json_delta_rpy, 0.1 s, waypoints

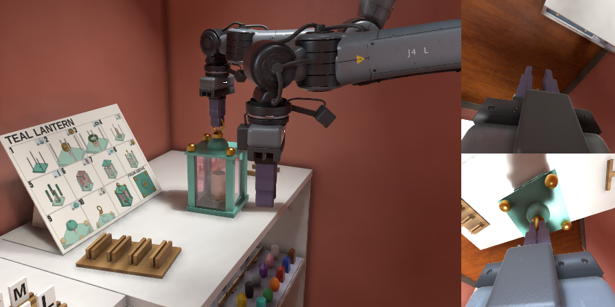R 493 -140 247, 0 0 -100, -18 -98 0, 6. L 201 291 244, 0 0 -100, 22 -98 0, 24. Base. Camera -16 926 522, 38 -87 -30, -91 -40 0

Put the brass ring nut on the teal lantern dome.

{"right": {"position": {"x": -1.4, "y": -1.5, "z": -1.0}, "rotation": {"roll": 0.0, "pitch": 0.0, "yaw": -41.3}, "grip": 0.00}, "left": {"position": {"x": -0.1, "y": -0.4, "z": -0.2}, "rotation": {"roll": 0.1, "pitch": -0.1, "yaw": -0.5}}, "base": {"forward": -0.6, "left": 0.4, "turn_left": 0.0}}
